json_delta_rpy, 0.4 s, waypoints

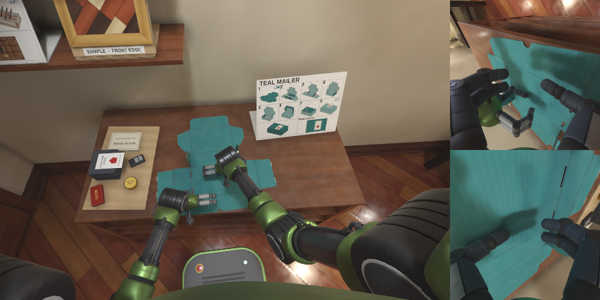R 508 6 21, 16 56 -82, -10 83 55, 46, tips 0 -31 128, 12 32 131, -12 31 131. L 376 27 54, 17 -70 -69, 16 71 -68, 47, tips 0 32 129, 12 -31 131, -12 -32 131. Base. Camera 94 -7 960, 49 -6 -87, -11 -99 0

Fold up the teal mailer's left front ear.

{"right": {"position": {"x": -3.8, "y": 0.9, "z": -11.7}, "rotation": {"roll": 1.4, "pitch": 0.5, "yaw": 0.4}, "grip": 0.50, "thumb": {"thumb_x": 0.0, "thumb_y": -21.2, "thumb_z": 5.9}, "index": {"index_x": 0.0, "index_y": -0.5, "index_z": 0.0}, "middle": {"middle_x": 0.0, "middle_y": -0.2, "middle_z": 0.0}}, "left": {"position": {"x": 1.4, "y": 53.6, "z": 55.9}, "rotation": {"roll": 4.6, "pitch": 3.9, "yaw": 1.0}, "thumb": {"thumb_x": 0.0, "thumb_y": -0.6, "thumb_z": 0.1}, "index": {"index_x": 0.0, "index_y": 0.1, "index_z": 0.1}, "middle": {"middle_x": 0.0, "middle_y": 0.2, "middle_z": 0.0}}, "base": {"forward": 0.0, "left": -0.5, "turn_left": 0.0}}
